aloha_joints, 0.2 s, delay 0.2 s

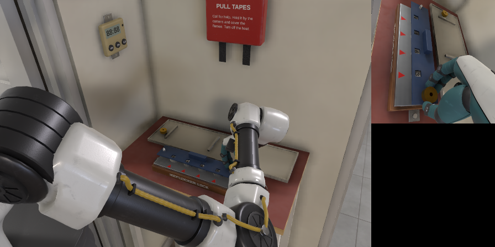R joints 11 44 91 67 -74 -42, 458 -408 932, -1 0 -100, 75 66 -1, 20, tips 14 30 124, 24 65 126, 6 65 125, -10 40 64, -21 39 58. Torso joints 452. Base. Camera -214 -405 1525, 82 16 -54, 15 -99 -6
[0.191, 0.762, 1.588, 1.177, -1.292, -0.727, 0.21, 0.014, 0.030, 0.124, 0.024, 0.065, 0.126, 0.006, 0.065, 0.125, -0.010, 0.040, 0.064, -0.021, 0.039, 0.058, 0.452, 0.000, 0.000, 0.000]

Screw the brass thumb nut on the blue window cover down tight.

[0.022, 0.645, 1.817, 0.541, -1.153, 0.190, 0.05, 0.017, 0.045, 0.120, 0.023, 0.054, 0.123, 0.006, 0.057, 0.122, -0.010, 0.040, 0.060, -0.020, 0.039, 0.055, 0.452, 0.000, 0.000, 0.000]
